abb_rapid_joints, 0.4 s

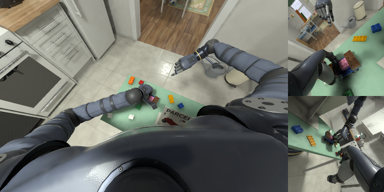R joints 40 66 -56 83 128 -76 -120, 448 -321 112, 18 33 -93, -40 89 23, 52, tips 15 1 124, 15 92 125, 6 44 74, -10 40 66, -21 39 60. L joints 34 17 -80 115 12 -74 43, 344 -87 58, 0 0 -100, -71 71 0, 45, tips 15 -17 124, 24 -77 125, 6 -78 125, -10 -41 60, -22 -40 55. Torso joints 708. Base. Head -13 67. Camera 107 -13 654, 38 -8 -92, -22 -98 0
T_ROB_R: MoveAbsJ [39.9,66.2,-56.4,82.8,128.3,-75.8,-120.2], vmax, fine, tool0;
T_ROB_R: g_MoveTo 51.6;
T_ROB_R: Set_thumb [15.2,1.4,124.2];
T_ROB_R: Set_index [15.0,92.4,125.2];
T_ROB_R: Set_middle [6.1,43.7,74.5];
T_ROB_R: Set_ring [-9.9,39.9,66.2];
T_ROB_R: Set_little [-21.3,39.3,59.9];
T_ROB_L: MoveAbsJ [34.2,17.1,-80.3,115.3,12.3,-74.3,43.3], vmax, fine, tool0;
T_ROB_L: g_MoveTo 45.1;
T_ROB_L: Set_thumb [14.7,-17.2,124.4];
T_ROB_L: Set_index [23.7,-77.0,125.5];
T_ROB_L: Set_middle [5.6,-77.7,125.3];
T_ROB_L: Set_ring [-10.0,-41.3,60.3];
T_ROB_L: Set_little [-21.9,-40.2,54.6];
Set_torso [707.9];
Set_base [0.0,0.0,0.0];
Set_head [-12.5,67.3];

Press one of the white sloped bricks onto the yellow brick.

T_ROB_R: g_MoveTo 51.8;
T_ROB_R: Set_thumb [15.2,1.0,124.3];
T_ROB_R: Set_index [14.9,91.9,125.3];
T_ROB_R: Set_middle [6.9,43.7,74.6];
T_ROB_R: Set_ring [-10.0,40.0,65.4];
T_ROB_R: Set_little [-21.1,38.8,59.7];
T_ROB_L: MoveAbsJ [35.0,16.8,-79.5,116.8,13.3,-76.4,43.1], vmax, fine, tool0;
T_ROB_L: g_MoveTo 43.2;
T_ROB_L: Set_thumb [14.7,-18.1,124.4];
T_ROB_L: Set_index [23.4,-76.3,125.5];
T_ROB_L: Set_middle [6.6,-75.7,125.3];
T_ROB_L: Set_ring [-10.0,-40.6,64.6];
T_ROB_L: Set_little [-21.9,-40.2,57.6];
Set_base [0.1,0.0,0.0];
